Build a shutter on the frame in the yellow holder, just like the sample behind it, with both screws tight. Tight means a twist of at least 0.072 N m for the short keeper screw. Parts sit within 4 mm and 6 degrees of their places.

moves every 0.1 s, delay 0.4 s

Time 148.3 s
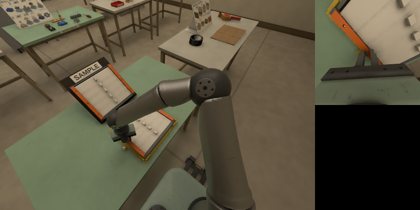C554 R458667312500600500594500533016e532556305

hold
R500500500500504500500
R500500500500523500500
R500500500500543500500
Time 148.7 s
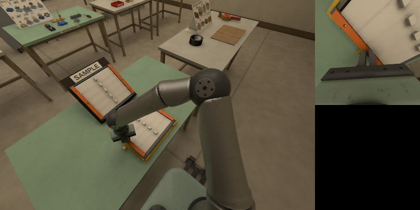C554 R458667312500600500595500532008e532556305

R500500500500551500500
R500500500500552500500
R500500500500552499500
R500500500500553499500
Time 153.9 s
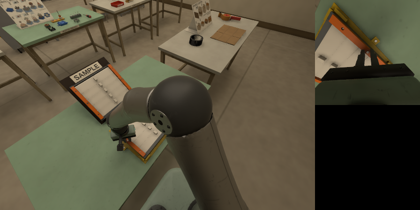C554 R458667312500600500409500459016e510541281

R500500500500447500500
R500501499499448500500
R500501500499448500500
R500500501500447500500
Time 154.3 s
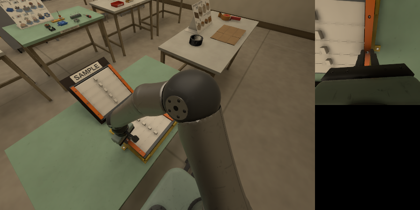C554 R459667312500600500459500409016e515542286

R500500500500447500500
R500500499500447500500
R500500500500448501500
R500500500500448500500
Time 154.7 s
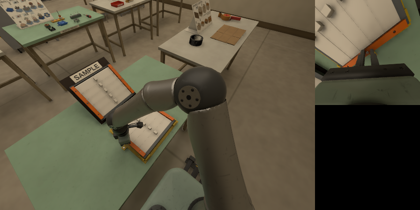C554 R458667312500600500548500412016e522547294

R500500500500447500500
R500500500499447500500
R501501500500460500500
R500501500500482500500
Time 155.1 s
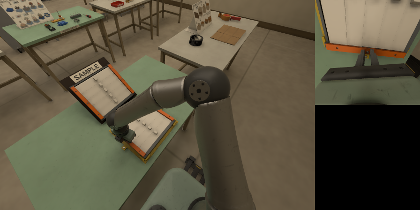C554 R458667312500600500597500475016e528552301

R499500499500496500500
hold
R500500500
R500500500500500500484
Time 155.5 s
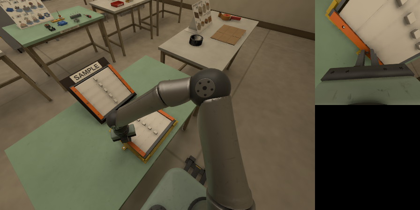C554 R459667311500600500595500531016e532556304

hold
hold
hold
R500500500500512500500
R500500500500534500500
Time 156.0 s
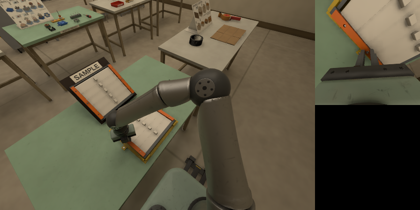C554 R458667312500600500595499532008e532556305

R500500500500549500500
R500500500500552500500
R500500500500553500500
R500500500500553500500
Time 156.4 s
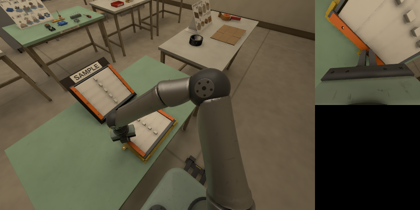C554 R458667312500600500600500508008e530554303

R500500500500553499500
R500500500500553499500
R500500500501553500500
R500500500501552500500
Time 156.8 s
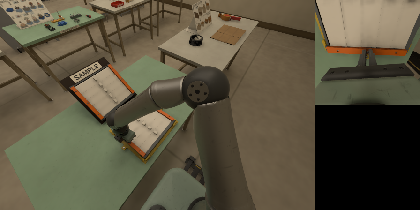C554 R458667312500600499580500440008e526550298

R500500500500552499500
R500500500500553500500
R500500500500553500500
R500500500500553500500
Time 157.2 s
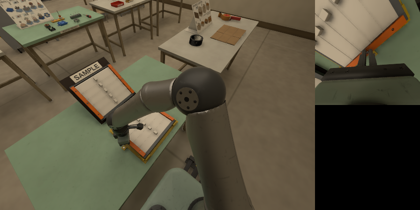C554 R458667312500600500501500400008e518544290

R500500500500552500500
R500500500500552499500
R500500500500553499500
R500500500501553500500
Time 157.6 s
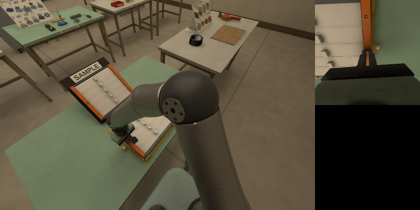C554 R458667311500600500427500432008e512541283

R500500500501552500500
R500500500500552500500e490499489
R500500500500553500500
R500500500500553500500
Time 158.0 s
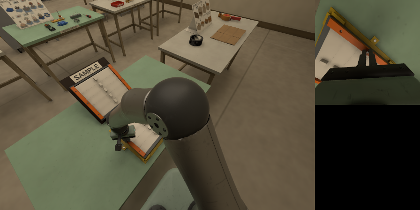C554 R458667312500600500400500497008e507540279

R500500500500552500500
R500500500500553499500
R500500500500553499500
R500500500501552500500
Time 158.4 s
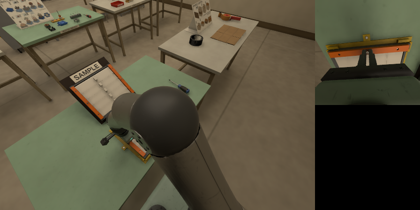C554 R458667312500600500437500578008e501540271

R500500500501552500500
R500500500500553499500
R500500500500540500500
R500500500501518500500
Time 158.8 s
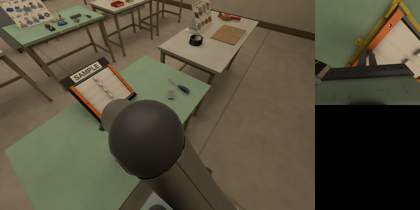C554 R458667311500600500514500599008e495540265

hold
hold
R500500500500500500515
R500500500500500500508
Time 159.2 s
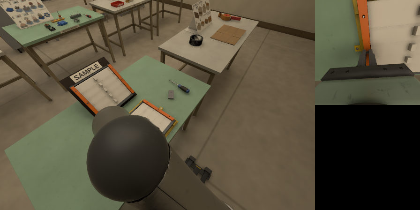C554 R458667312500600500565500576008e491541261

R500500500500496500500
R500500500500478500500
R500500500500460500500
R501500500500452500500
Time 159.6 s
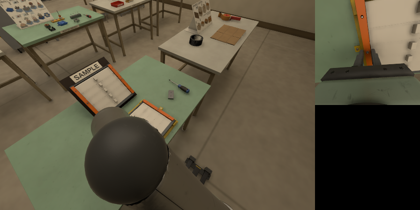C554 R458667312500600500566500575023e491541261

R500499500500450500500
R500499500500450500500
R500500501499450500500
R500500500499450500500
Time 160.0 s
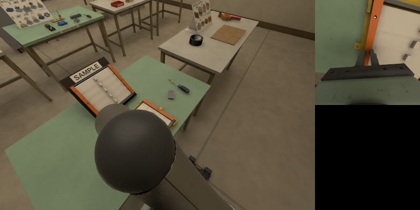C554 R459667311500600500519500598016e494540264

R500500500500450500500
R500500500500450500500
R500500500500450500500
R500500500499451500500
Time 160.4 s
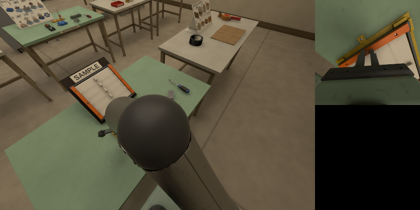C554 R458667311500600500444500583016e500539270

R500500500499451500500
R500501500500450500500
R500500500500450500500
R500500500500450500500
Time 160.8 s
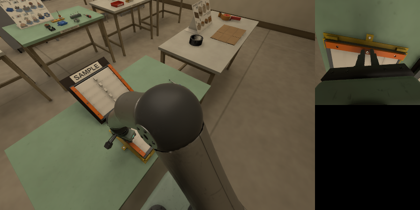C554 R458667312500600500402501520016e505540276

R500500500500454500500
R500500500499472500500
R500500500
R500500500500499500500
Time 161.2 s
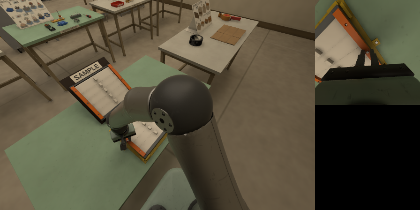C554 R458667312500600500416500446016e511541282

hold
R500500500500500500484
hold
hold
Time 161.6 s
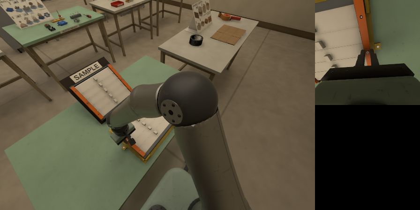C554 R458667312500600500432500426016e513542284

hold
R500500500500504500500
R500500500500523500500
R500500500500542500500
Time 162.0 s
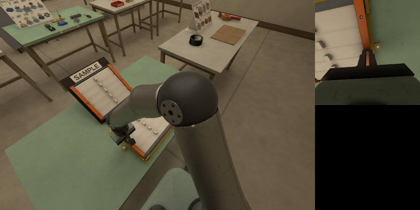C554 R458667312500600500433500426007e512542284

R500500500500550500500
R500500500500551500500
R500500500500551500500
R500500500501551499500
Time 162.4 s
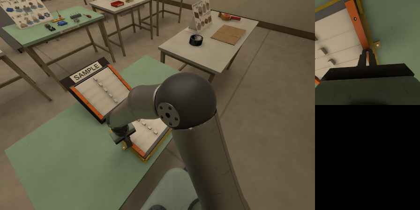C554 R458667312500600500416500445007e511541283

R500500500501551499500
R500500500500551500500
R500500500500551500500
R500500500500551500500
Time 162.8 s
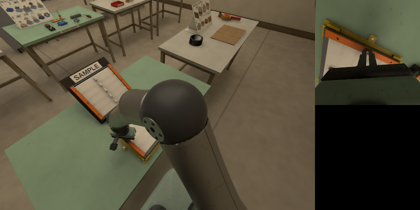C554 R458667312500600500405500531007e504540275

R500500500500551500500
R500500500501551500500
R500500500501551499500
R500500500500547499500
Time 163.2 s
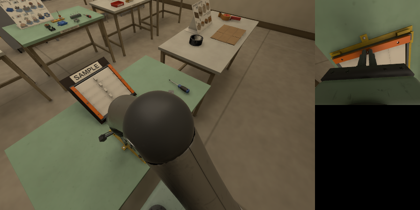C554 R459667312500600499456501590007e499540269

R500500500500529500500
hold
hold
R500500500500500500500
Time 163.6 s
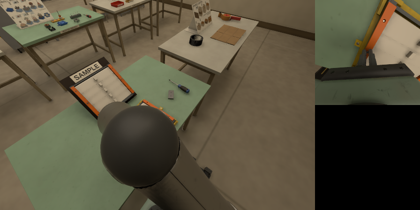C554 R458667312501600500530500595008e493540263

R500500500500500500521
hold
hold
hold
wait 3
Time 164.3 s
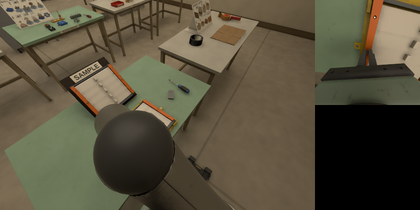C554 R458667312500600500538500592007e492541263

hold
R504488504501501501534
R509478510502502503500
R519483521504502507500
R527494531506503509500
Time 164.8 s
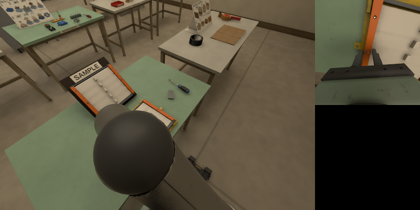C554 R458667312500600500538500592028e493540263

R533499537506504509500
R534501537506503509500
R534501538507503510500
R534501538507504510500
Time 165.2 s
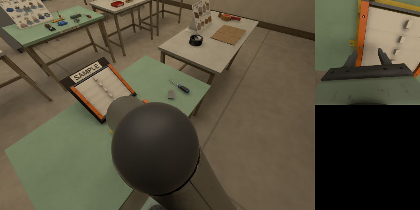C554 R466661320491599506542498591062e502535265

R534502537507504510500
R534502538507504510500
R535501538506504510500
R534501538506503510500
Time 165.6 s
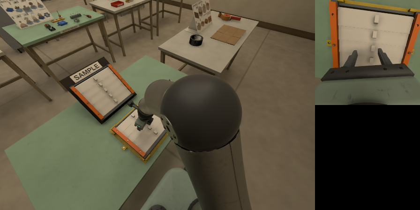C554 R482661338477596517547496588062e517534276

R534501538507503510500
R535501538507504510500
R535500538507504510500
R535500538507504510500
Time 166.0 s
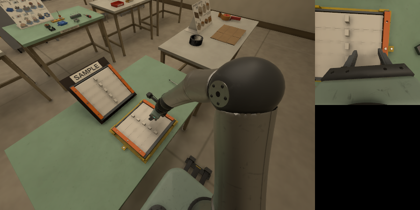C554 R497662354465589527553495585062e541538288

R535500538507504510500
R535500538507503511500
R535501538507503511500e553539505
R536501538507504510500e546539503
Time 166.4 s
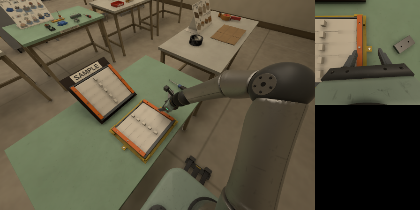C554 R512662371454580539558494581062e568548296

R535500537507504510500e539539502
R534500537506504510500e532539502
R535501537507504510500e526539502
R534501536507503510500e520538503
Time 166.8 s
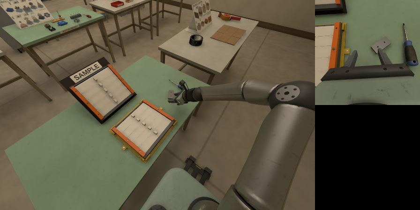C554 R526663386445569548563496578062e586560298

R532500533506503509500e515536504
R527501529505503507500
R520504520504502504500
R512507512502501502500
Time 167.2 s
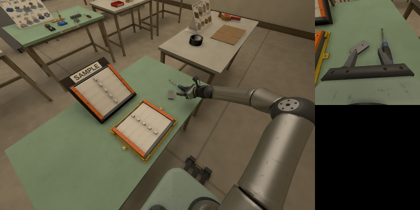C554 R544663405438553558568498573062e601580299

R505505506
hold
hold
hold
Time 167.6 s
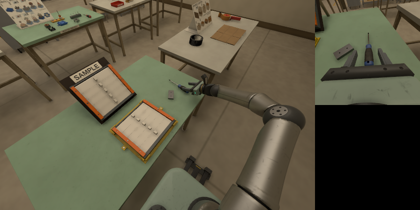C554 R553664415436545563570500571062e603591301

hold
R497506501500502500500
R493513503
R492517504500502500500
R492517504
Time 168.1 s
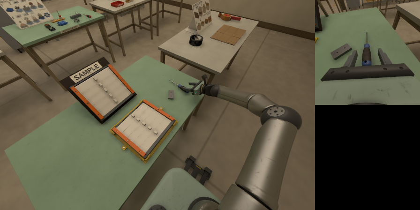C554 R553665415436545563570500571062e603591302

R494514504500501500500
R496510503
R499505501
hold
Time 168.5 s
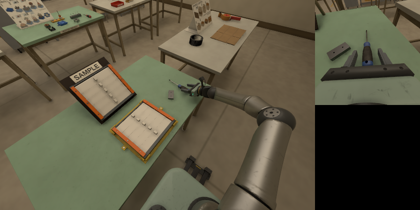C554 R550671417438545565572500569062e603597304

hold
hold
R500500500500500500460
R500500500500500500460
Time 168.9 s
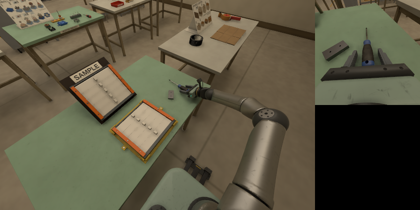C554 R549674417438545565572500569062e602600304

R500500500500500500460
R500500500500500500490
R500495500500500500490
R500486501500500500490
R500477501
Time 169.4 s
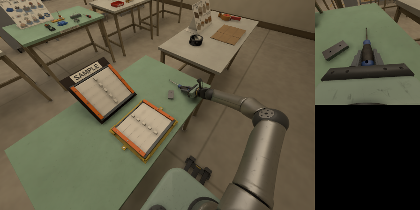C554 R549674417439545565573500569033e602600304

R500473500
R500479499
R500490500
hold
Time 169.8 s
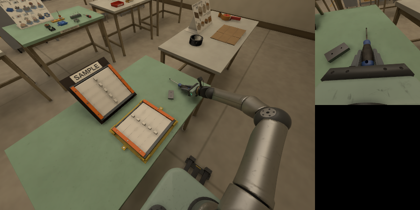C554 R549670418439545565573500569033e602597304

hold
hold
R495494494498496499500
R489488488497492497500
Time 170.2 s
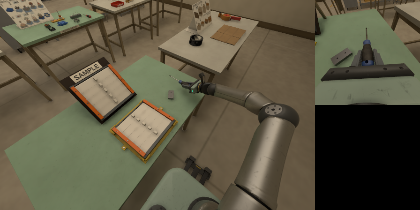C554 R549663417439545565573500569033e601590303

R487487487496489495500
R488490487494486493500
R489490488494485492500
R490489488495485492500
R490490488496485492500
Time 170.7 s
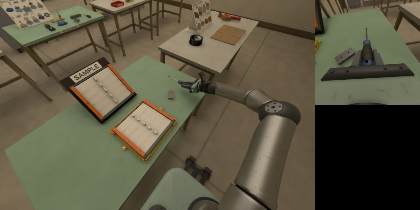C554 R546659414435549558567500575033e596583304

R490490488496485492500
R491489488496485491500
R491490488496485491500
R491490488497486491500
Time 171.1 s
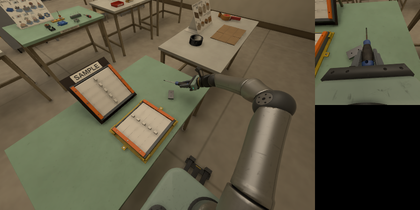C554 R541655409431561538548500588033e586575307

R492490488498486491500
R492489488499485491500
R492490489499485491500
R492489489499485491500
